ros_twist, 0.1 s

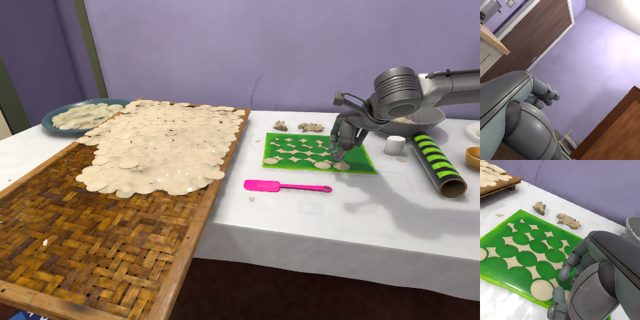R 416 -715 38, 24 1 -97, 8 -100 0, 4, tips 21 40 128, 22 71 129, 7 52 89, -12 48 79, -25 46 71. L 624 320 215, 88 -47 -2, -46 -85 -26, 114, tips 18 13 147, 25 -124 148, 5 -124 149, -15 -125 145, -33 -123 122. Camera 523 -33 412, 18 -84 -51, -98 -20 -1

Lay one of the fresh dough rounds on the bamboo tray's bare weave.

right_twist: {linear: {x: 0.030, y: 0.008, z: -0.050}, angular: {x: 0.02, y: 0.35, z: 0.00}}
right_gripper: {position: 0.004}
right_thumb: {thumb_x: 0.000, thumb_y: 0.000, thumb_z: 0.000}
right_index: {index_x: 0.000, index_y: 0.000, index_z: 0.000}
right_middle: {middle_x: 0.000, middle_y: 0.000, middle_z: 0.000}
right_ring: {ring_x: 0.000, ring_y: 0.000, ring_z: 0.000}
right_little: {little_x: 0.000, little_y: 0.000, little_z: 0.000}
left_twist: {linear: {x: 0.000, y: 0.000, z: 0.000}, angular: {x: 0.00, y: 0.00, z: 0.00}}
left_gripper: {position: 0.114}
left_thumb: {thumb_x: 0.000, thumb_y: 0.000, thumb_z: 0.000}
left_index: {index_x: 0.000, index_y: 0.000, index_z: 0.000}
left_middle: {middle_x: 0.000, middle_y: 0.000, middle_z: 0.000}
left_ring: {ring_x: 0.000, ring_y: 0.000, ring_z: 0.000}
left_little: {little_x: 0.000, little_y: 0.000, little_z: 0.000}
